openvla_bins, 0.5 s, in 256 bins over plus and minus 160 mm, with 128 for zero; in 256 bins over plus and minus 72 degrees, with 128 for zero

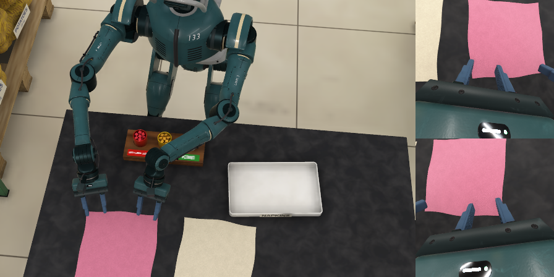R -377 242 1883, 10 91 39, -98 15 -10, 48. L -202 252 1872, -19 89 41, -95 -27 15, 48. Base. Camera 1812, 1 -50 -87

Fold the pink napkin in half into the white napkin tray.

122 147 157 127 128 129 111 124 146 157 127 129 129 111 128 128 128
